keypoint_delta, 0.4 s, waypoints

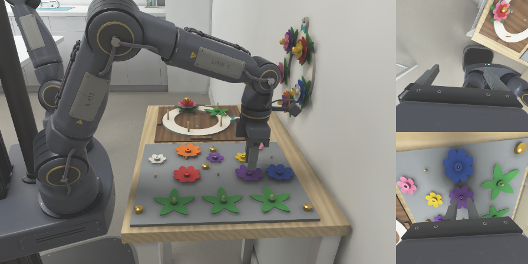R 136 424 650, 0 100 0, 6 0 -100, 23. L -262 221 1136, 0 100 0, 37 0 -93, 110. Base. Camera 473, 1 47 89, 100 -1 0

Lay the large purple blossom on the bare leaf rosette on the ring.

R499523501 L500500500500500500500500500
